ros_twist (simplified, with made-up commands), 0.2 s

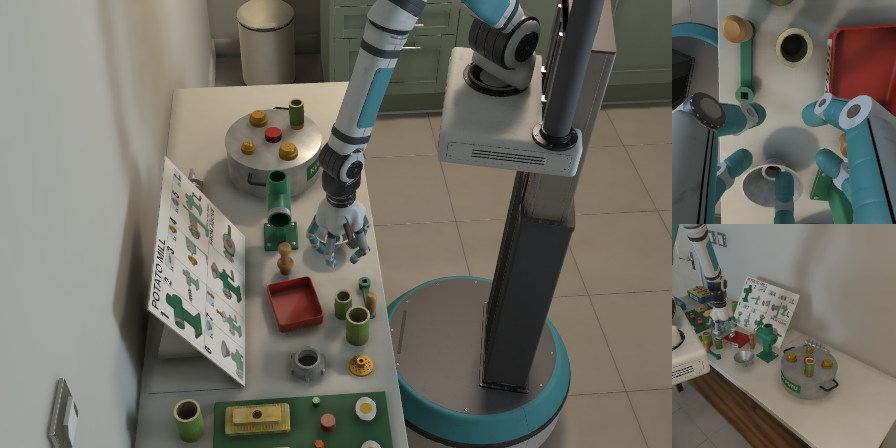R 345 334 127, 0 -1 -100, 86 -51 1, 59, tips 0 -38 147, 35 -11 147, 22 31 147, -22 31 147, -36 -11 146. Base. Camera 154 1493 1380, 12 -70 -71, -98 -18 1

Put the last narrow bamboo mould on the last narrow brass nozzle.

twist: {linear: {x: -0.064, y: 0.235, z: -0.086}, angular: {x: 0.00, y: 0.00, z: 0.64}}
gripper: {position: 0.059}
thumb: {thumb_x: 0.000, thumb_y: 0.000, thumb_z: 0.000}
index: {index_x: 0.000, index_y: 0.000, index_z: 0.000}
middle: {middle_x: 0.000, middle_y: 0.000, middle_z: 0.000}
ring: {ring_x: 0.000, ring_y: 0.000, ring_z: 0.000}
little: {little_x: 0.000, little_y: 0.000, little_z: 0.000}
cmd_vel: {linear: {x: 0.000, y: 0.000}, angular: {z: 0.00}}
